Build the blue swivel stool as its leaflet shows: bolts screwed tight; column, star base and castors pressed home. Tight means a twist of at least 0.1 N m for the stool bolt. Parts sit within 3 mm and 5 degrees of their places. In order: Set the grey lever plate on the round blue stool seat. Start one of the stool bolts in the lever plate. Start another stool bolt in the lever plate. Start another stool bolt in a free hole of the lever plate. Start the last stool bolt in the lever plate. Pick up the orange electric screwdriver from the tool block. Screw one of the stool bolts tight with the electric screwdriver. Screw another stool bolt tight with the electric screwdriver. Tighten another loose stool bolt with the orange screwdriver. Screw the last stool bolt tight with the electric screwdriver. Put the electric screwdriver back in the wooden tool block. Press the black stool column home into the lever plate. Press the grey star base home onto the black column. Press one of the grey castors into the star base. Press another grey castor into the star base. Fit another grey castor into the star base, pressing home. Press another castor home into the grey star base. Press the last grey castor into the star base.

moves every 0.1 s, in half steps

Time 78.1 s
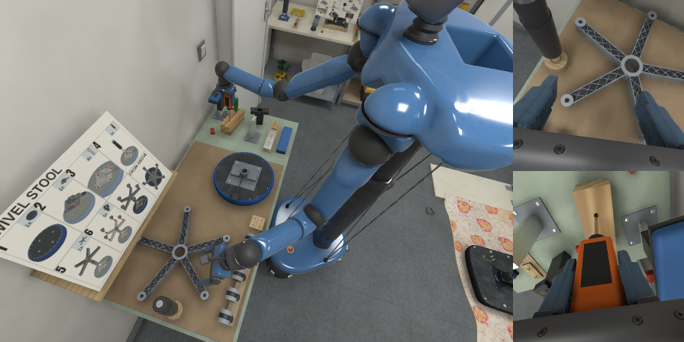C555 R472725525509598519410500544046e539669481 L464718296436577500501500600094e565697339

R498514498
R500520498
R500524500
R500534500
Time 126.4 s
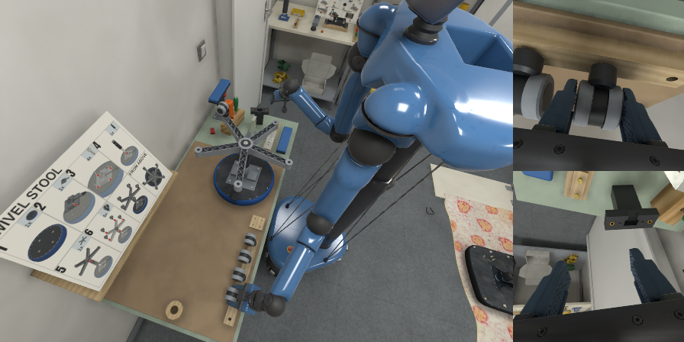C555 R542717522489582556402500480072e610698446 L490767281436574520470500404051e568697332

L498454502
L490434508498498500500
L479422521496498500500
L468416546496498498500
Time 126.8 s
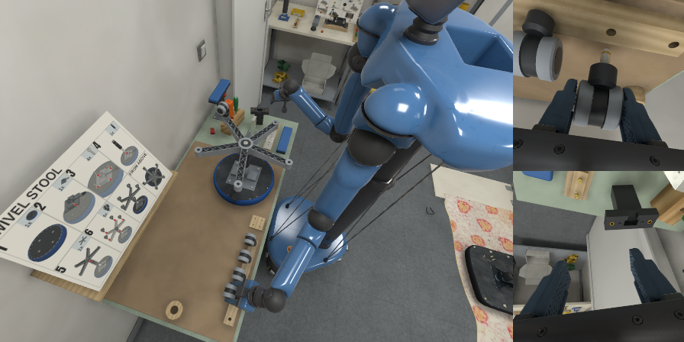C555 R542717522489582556402500480072e610698446 L487754283436575518472499404051e570698337

L463416568496500498500
L462424586
L463432594
L465436598500502500500
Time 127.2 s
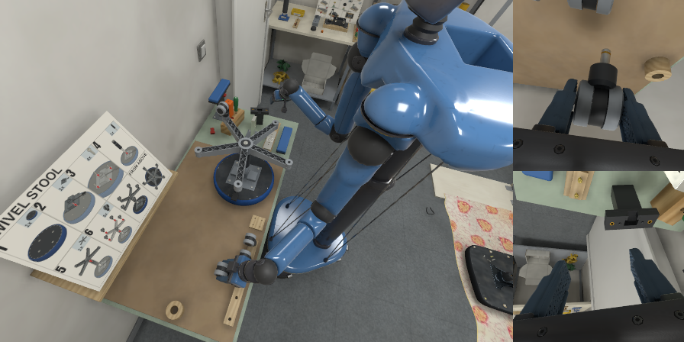C555 R542717522489582556402500480072e610698446 L479737300437576516472497404051e575698345

L465438598
L465442600
L465444602502502500500
L465444604
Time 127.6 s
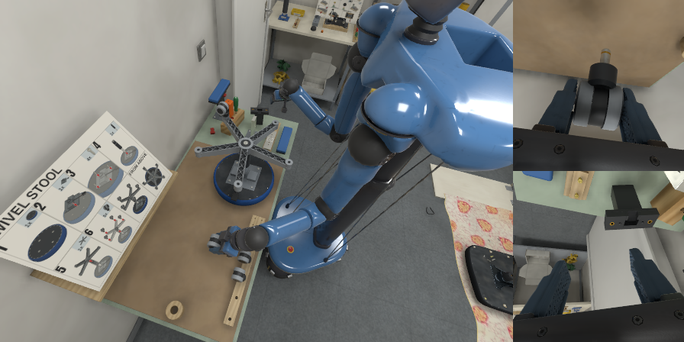C555 R542717522489582556402500480072e610698446 L471724322438576517471497404051e577699348

L465442604
L467444604
L467444604502502502500
L465444604
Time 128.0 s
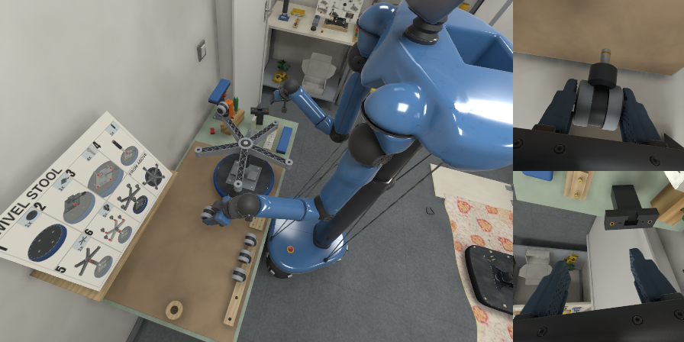C555 R542717522489582556402500480072e610698446 L464712345437576517471497404051e573698347

L467446604504500502500
L467446604
L467446606502500502500
L467448606502500502500
